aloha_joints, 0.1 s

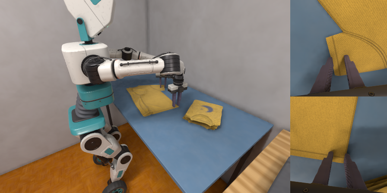R joints 96 33 -118 78 -79 66 -43, 541 -222 18, 1 0 -100, 100 -9 1, 28. L joints 85 -8 -116 27 -85 75 -88, 645 87 17, 15 21 -97, -81 59 0, 28. Torso joints 330. Base. Camera -30 -824 555, 41 77 -50, 87 -48 -4
[1.486, -0.148, -2.023, 0.468, -1.485, 1.301, -1.544, 0.22, 1.675, 0.570, -2.068, 1.361, -1.380, 1.155, -0.749, 0.22, 0.330, 0.000, 0.000, 0.000]

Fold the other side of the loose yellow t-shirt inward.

[1.468, -0.162, -2.023, 0.430, -1.485, 1.295, -1.563, 0.22, 1.665, 0.565, -2.068, 1.352, -1.382, 1.150, -0.752, 0.22, 0.329, 0.000, 0.000, 0.000]
